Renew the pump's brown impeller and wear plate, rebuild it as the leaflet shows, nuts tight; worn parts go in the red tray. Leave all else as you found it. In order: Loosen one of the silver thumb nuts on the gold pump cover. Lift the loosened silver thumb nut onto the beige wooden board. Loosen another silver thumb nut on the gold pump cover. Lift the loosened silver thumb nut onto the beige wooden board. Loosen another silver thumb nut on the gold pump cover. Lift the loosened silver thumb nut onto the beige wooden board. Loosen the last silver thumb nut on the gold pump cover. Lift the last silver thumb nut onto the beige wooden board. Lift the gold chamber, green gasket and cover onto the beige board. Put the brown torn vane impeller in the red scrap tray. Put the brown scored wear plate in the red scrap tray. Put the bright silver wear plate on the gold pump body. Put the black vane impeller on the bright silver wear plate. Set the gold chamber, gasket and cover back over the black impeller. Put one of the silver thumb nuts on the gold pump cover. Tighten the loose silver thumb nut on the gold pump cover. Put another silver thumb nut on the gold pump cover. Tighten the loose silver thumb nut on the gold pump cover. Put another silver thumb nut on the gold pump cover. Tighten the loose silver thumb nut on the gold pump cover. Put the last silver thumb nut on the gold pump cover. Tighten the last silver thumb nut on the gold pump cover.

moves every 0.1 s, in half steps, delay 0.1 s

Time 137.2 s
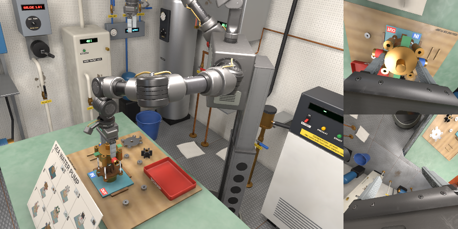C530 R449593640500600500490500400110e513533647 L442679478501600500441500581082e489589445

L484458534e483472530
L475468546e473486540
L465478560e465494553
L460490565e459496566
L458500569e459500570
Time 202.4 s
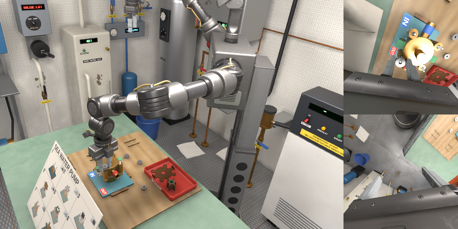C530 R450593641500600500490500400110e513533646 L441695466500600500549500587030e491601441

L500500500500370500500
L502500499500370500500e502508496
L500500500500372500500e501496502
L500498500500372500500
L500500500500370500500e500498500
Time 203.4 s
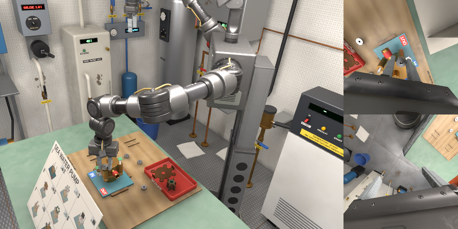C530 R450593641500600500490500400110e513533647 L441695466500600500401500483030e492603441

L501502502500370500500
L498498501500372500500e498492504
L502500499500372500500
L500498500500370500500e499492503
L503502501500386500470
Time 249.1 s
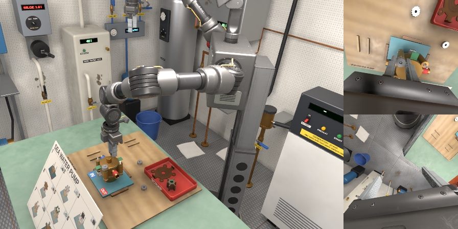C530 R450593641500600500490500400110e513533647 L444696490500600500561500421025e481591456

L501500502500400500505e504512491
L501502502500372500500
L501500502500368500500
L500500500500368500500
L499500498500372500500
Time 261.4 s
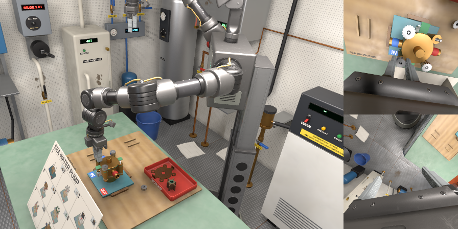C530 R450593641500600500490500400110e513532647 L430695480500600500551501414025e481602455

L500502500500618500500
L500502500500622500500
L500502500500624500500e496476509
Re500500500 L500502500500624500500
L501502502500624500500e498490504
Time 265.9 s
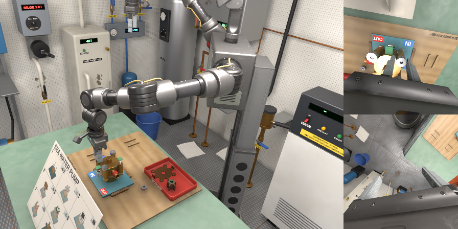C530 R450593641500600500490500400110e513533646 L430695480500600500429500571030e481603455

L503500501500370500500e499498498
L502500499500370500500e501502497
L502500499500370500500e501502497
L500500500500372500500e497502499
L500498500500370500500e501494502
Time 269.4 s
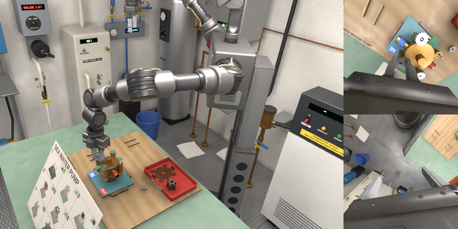C530 R450593641500600500490500400110e513533647 L430695480500600500581500441025e480594459

hold
hold
L502500499500450500510
L502500499500400500506
L500500500500372500500
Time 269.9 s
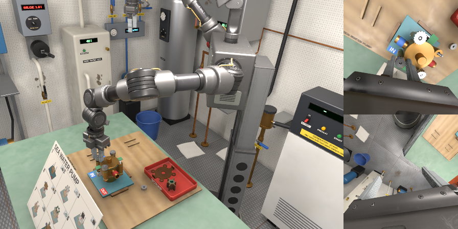C530 R450593641500600500490500400110e513533646 L430695480500600500594500466035e480595458

L501500502500370500500
L500500500500370500500
L500500500500370500500
L500500500500372500500
L500500500500372500500
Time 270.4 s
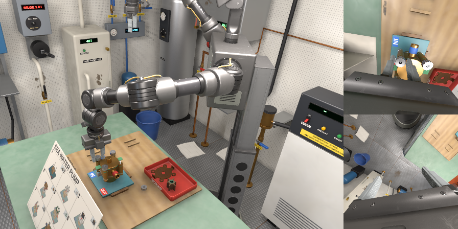C530 R450593641500600500490500400110e513533646 L430695480500600500571500570031e481602455

L500500500500370500500e501512497
L500500500500370500500e497500499
L501498502500372500500
L501498502500370500500e499502498
L500500500499370498500e496500505
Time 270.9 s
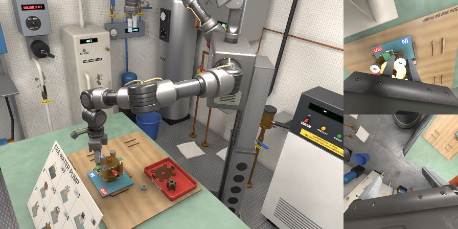C530 R450593641500600500490500400110e513533647 L431695480500600500467500594031e481604455

L498500501500370500500e497498502
L500500500500370500500e497498499
L503500501500372500500
L501498502500370500500e497498499
L500500500500370500500e500500500
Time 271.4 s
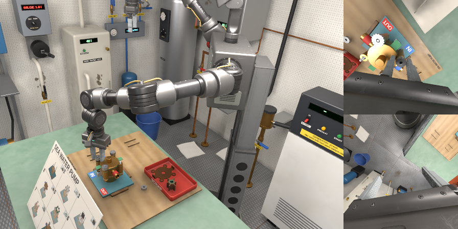C530 R450593641500600500490500400110e513533647 L431696480500600500401500511031e481604455

L500498500500370500500e500494500
L502500499500370500500e501502497
L500500500500370500500e497498499
L500500500500370500500e498498501
L500498500500372500500e500500500
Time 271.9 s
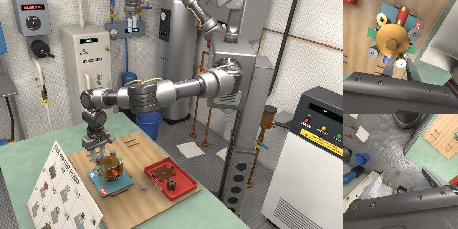C530 R450593641500600500490500400110e513533646 L430695480500600500447500415031e481603455

L501500502500386500470e500502500
L500500500502468499500
L500500500502562499500
L501500502500618500500e496478505
L501500502500630500500
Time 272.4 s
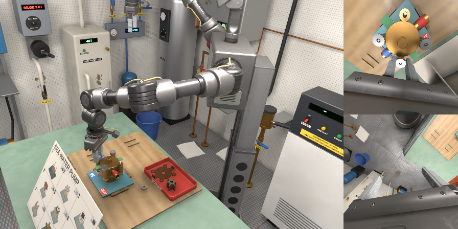C530 R450593641500600500490500400110e513533647 L430696480500600500450500413024e481602456

L501500502500630500500
L501500502500630500500e495474510
Re503498498 L501500502500628500500e497482507
L502500503500630500500
L502500503500630500500e500500500
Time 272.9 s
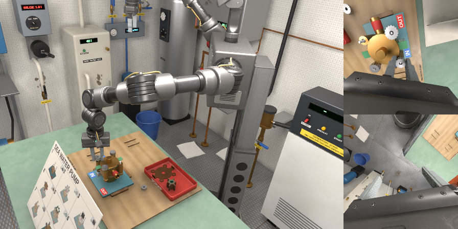C530 R450593641500600500490500400110e513533646 L430696479500600500400500507024e480597458

L502500503500630500500e501506497
L504500502500628500500
L504500502500628500500e500500500
L504500502500630500500e500500500
L504500502500628500500e502500496
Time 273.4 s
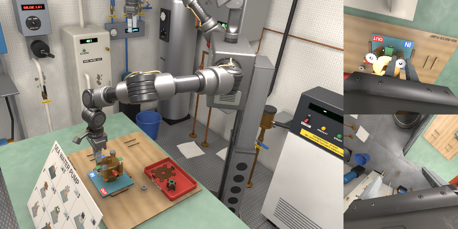C530 R450593641500600500490500400110e513532647 L430696480500600500464500593024e480597458

L504500502500628500500e500504500
L504500502500630500500
L506500501500630500500e499500503
L504500500499630498500e500504500
L504500500499630498500e500506500
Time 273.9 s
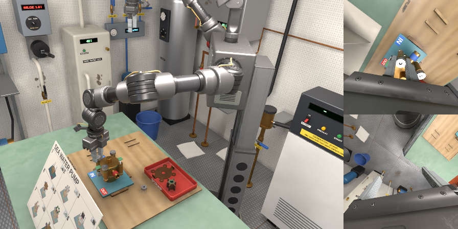C530 R450593641500600500490500400110e513533647 L430696480500600500568500573024e480597457

L504500500500630500500e502504496
L503500501500630500500
L502500499500630500500
L502500499500630500500
L502500499500620500500
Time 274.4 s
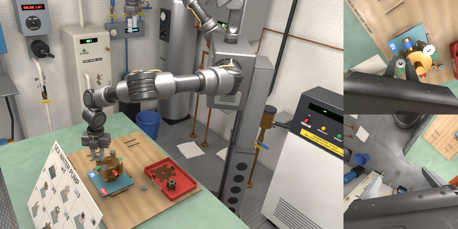C530 R450593641500600500490500400110e513533646 L430696480500600500596500471024e480595458

L502500499500580500500
L502500499500534500500
hold
hold
L502500499500450500510
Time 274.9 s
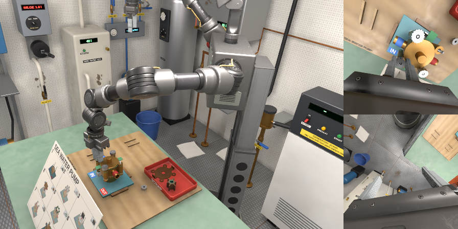C530 R450593641500600500490500400110e513533646 L430696480500600501579500439024e479593459

L502500499500400500506
L502500499500372500500
L500498500500370500500
L500498500500372500500
L498500501500370500500
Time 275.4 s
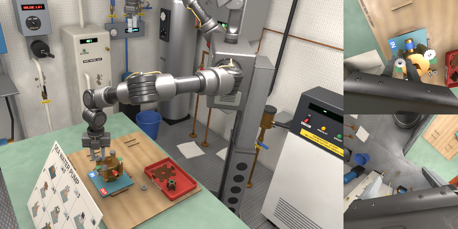C530 R450593641500600500490500400110e513533646 L431695480500600500594500533030e480598456

L500500500500370500500
L500500500500372500500
L500500500500372500500
L501500502499370498500e498512504
L500500500499370498500e497500507
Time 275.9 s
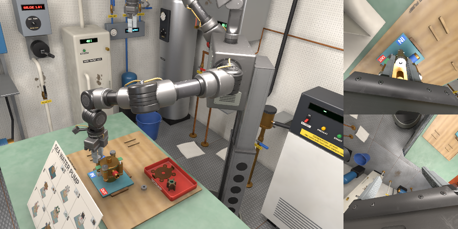C530 R450593641500600500490500400110e513533646 L431696480500600500511500599030e481604455

L501498502500370500500e500494500
L501500502500370500500
L500498500500372500500e499502498
L501500497500372500500e497496499
L500500500500370500500e498494501
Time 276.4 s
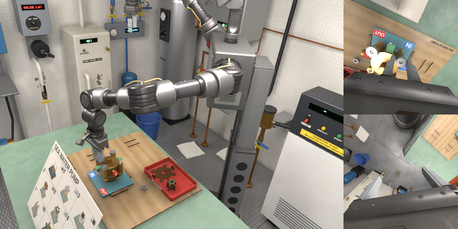C530 R450593641500600500490500400110e513533646 L430696480500600500415500553030e481604455

L501500502500370500500e502502499
L501500502500372500500e499498498
L500500500500370500500
L500498500500370500500e497498499
L502500499500370500500
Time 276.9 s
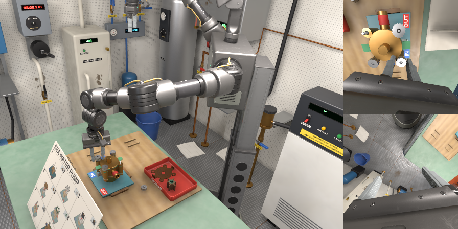C530 R450593641500600500490500400110e513532647 L430696480500600500415500447030e481604455

L500498500500370500500e497496499
L500500500500370500500e498496501
L499500503500388500470e499496503
L501500502500470500500
L502500499502562499500
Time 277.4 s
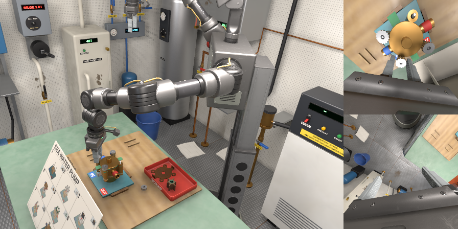C530 R450593641500600500490500400110e513533646 L430696480500600500487500401030e481604455

L500498500502618499500e495474508
L500500500500628500500
L500498500498628501500
L501500502500628500500
L501500502500630500500
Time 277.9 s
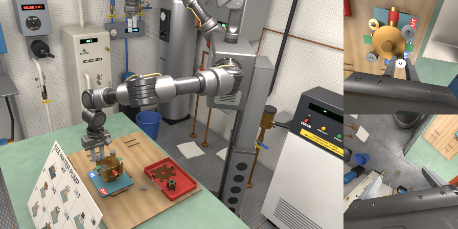C530 R450593641500600500490500400110e513533646 L430696480500600500407500463025e480598457

L501500502500630500500e498492504
L501500502500630500500e501498497
L504500502500630500500e500504500
L504500502500628500500
L504500502500630500500e500498500
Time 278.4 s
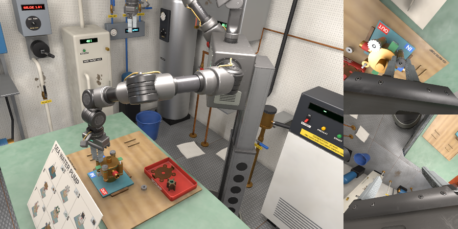C530 R450593641500600500490500400110e513532647 L430696480500600500427500568025e480597458

L504500502500628500500e503506493
L504500502500628500500
L504500502500628500500e500502500
L503500501500630500500
L503500501500630500500e500502500
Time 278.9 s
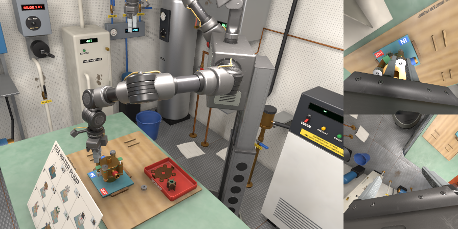C530 R450593641500600500490500400110e513533646 L430696480500600500530500595025e480597458

L503500501500628500500e504506491
L503500501500628500500
L503500501500628500500e500502500
L503500501500630500500
L503500501500630500500
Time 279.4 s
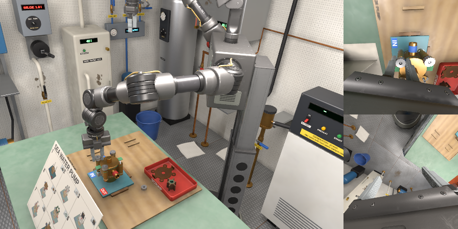C530 R450593641500600500490500400110e513533647 L430696480500600500599500515025e480597458

L503500501500630500500
L502500499500622500500
L502500499500580500500
hold
hold
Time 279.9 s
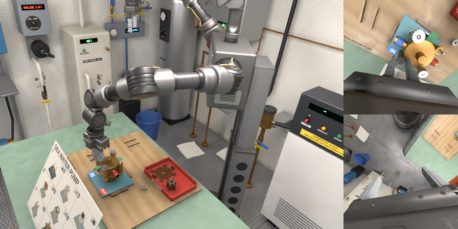C530 R450593641500600500490500400110e513533647 L430696480500600500579500439025e479593460

hold
L502500499500450500510
L502500499500400500505
L502500499500372500500
L500500500500372500500
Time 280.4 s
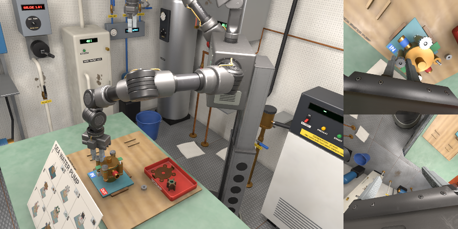C530 R450593641500600500490500400110e513533647 L430696480500600500599500489030e480596458

L501498502500370500500
L500498500500370500500
L500500500500368500500
L500500500500370500500
L500500500500372500500
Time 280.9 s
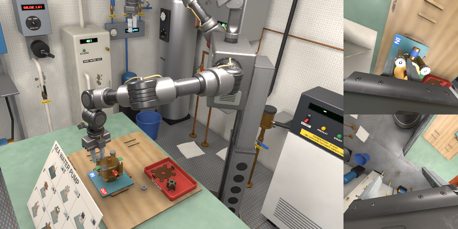C530 R450593641500600500490500400110e513533647 L430696480500600500553500585030e481602456

L500500500500372500500e501512497
L501500502500372500500e497502499
L501498502500372500500e497496499
L501498502500370500500e499500498
L500500500500370500500e497498499
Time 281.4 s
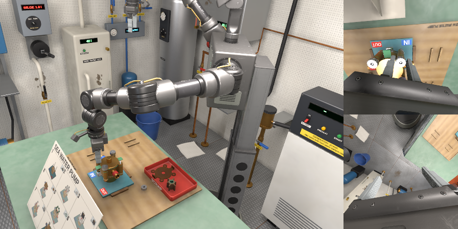C530 R450593641500600500490500400110e513533647 L430696480500600500447500585030e481604455

L500500500500370500500
L500498500500370500500e500498500
L502500499499370498500
L500500500500372500500e498496501
L501502502500370500500e500498500
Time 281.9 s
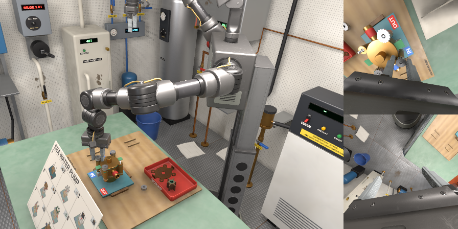C530 R450593641500600500490500400110e513532647 L430696480500600500401500489030e481604455

L500500500500370500500e500496500
L500500500500370500500e497504499
L500498500500368500500e500498500
L502500499500372500500
L500498500500388500470e500498500
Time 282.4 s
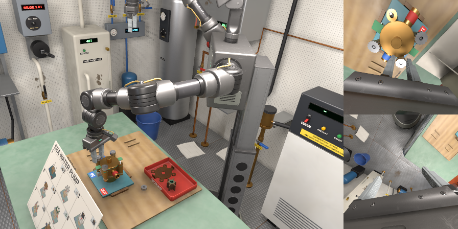C530 R450593641500600500490500400110e513533647 L430696480500600500467500406030e481604455

L500500500500470500500
L499500503500562500500e495478508
L501500502500616500500
L501500502500628500500
L501500502500630500500e496476509
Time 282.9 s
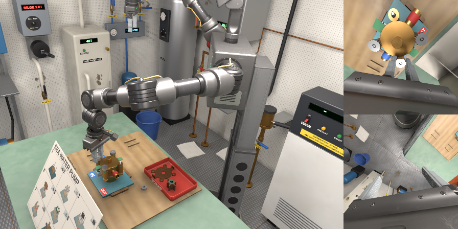C530 R450593641500600500490500400110e513533646 L430696480500600500433500426024e481601456

L501500502500632500500
L501500502500630500500e497486507
L501500502500630500500e500498500
L502500503500630500500
L504500502500630500500e500502500
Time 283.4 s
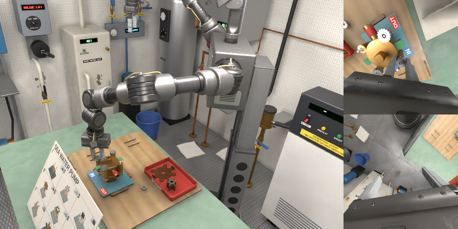C530 R450593641500600500490500400110e513533646 L430696480500600500405500530024e480597457

L504500502500628500500e500504500
L504500502500630500500e500502500
L504500502500630500500e500502500
L504500502500632500500
L504500502500632500500e500502500
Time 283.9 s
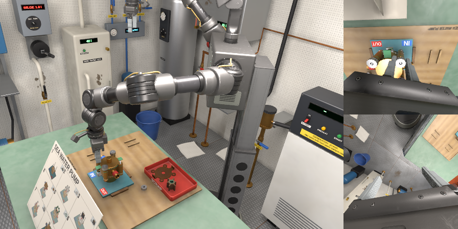C530 R450593641500600500490500400110e513533646 L430696480500600500485500599024e480597458

L503500501500630500500e500506500
L503500501500630500500
L503500501500630500500e501502497
L503500501500630500500
L503500501500630500500e501502497
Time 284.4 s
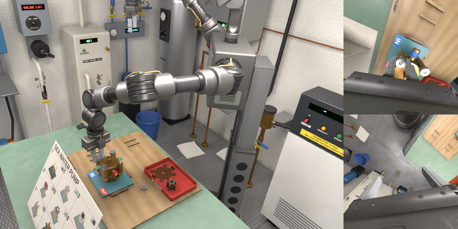C530 R450593641500600500490500400110e513533647 L430696480500600500583500556024e480597458

L503500501500630500500e501500497
L503500501500630500500e503500493
L502500499500630500500
L502500499500620500500
L502500499500578500500
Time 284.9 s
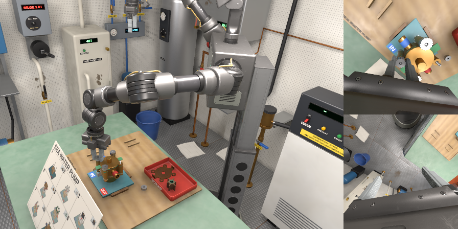C530 R450593641500600500490500400110e513533646 L430696480500600500587500451024e480595458

L502500499500532500500
hold
hold
hold
L500500500500450500510
L500500500500400500506
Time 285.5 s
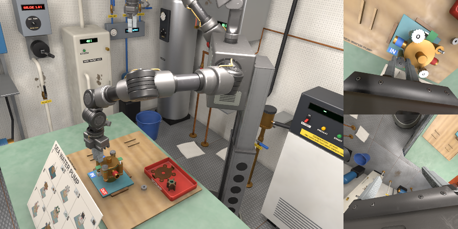C530 R450593641500600500490500400110e513533646 L430696480500600500581500441024e480595459

L502500499500374500500
L502500499500370500500
L500498500500370500500
L500498500500370500500
L501500502500370500500
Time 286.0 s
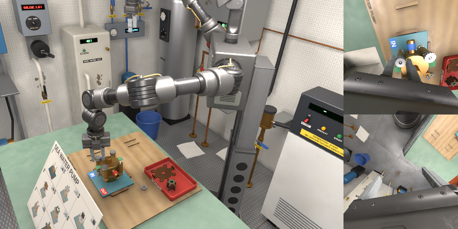C530 R450593641500600500490500400110e513533646 L430696480500600500590500543030e481601456

L500500500498370501500
L500500500498372501500e500504500
L502500499500384500470
L501498502500456500500
L500500500500534500500
